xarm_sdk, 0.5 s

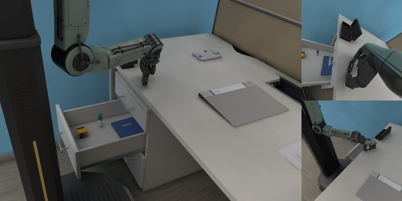R 403 201 758, 1 1 -100, 47 88 1, 32, tips 20 21 137, 21 91 139, 8 52 85, -13 48 75. Camera -138 -796 1394, 42 72 -55, 88 -46 7
arm.set_servo_cartesian([403.4, 201.4, 758.3, 179.4, 0.1, 151.8])
arm.set_gripper_position(233)
arm.move_thumb(19.8, 20.7, 137.3)
arm.move_index(20.6, 90.6, 139.4)
arm.move_middle(8.1, 52.1, 84.8)
arm.move_ring(-13.2, 48.3, 75.4)

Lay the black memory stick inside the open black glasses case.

arm.set_servo_cartesian([402.3, 200.8, 756.8, 179.3, 0.0, 151.9])
arm.set_gripper_position(219)
arm.move_thumb(20.1, 22.4, 135.9)
arm.move_index(20.4, 89.5, 138.5)
arm.move_middle(8.1, 52.2, 82.7)
arm.move_ring(-13.2, 49.2, 73.9)
